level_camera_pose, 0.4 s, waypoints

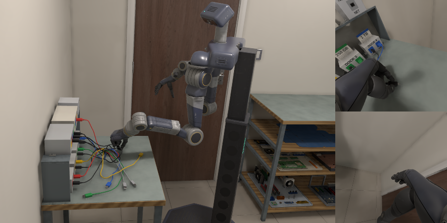R 33 700 2128, 0 100 0, -95 0 30, 96, tips 15 -12 123, 21 106 124, 4 106 125, -13 107 122, -28 104 102. L -180 803 1544, 3 96 26, 95 5 -30, 0, tips 8 -39 123, 16 -58 125, 6 -45 63, -10 -43 56, -22 -42 51. Base. Camera 834, 3 36 93, 100 -8 0
R508675782500600500405500530096t500500500i500500500m500500500r500500500l500500500 L455701636503596526595505470000t500500500i500500500m500500500r500500500l500500500 B500500500

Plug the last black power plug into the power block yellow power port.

L455701637504596527595505469000t515474488i505526487l500501501
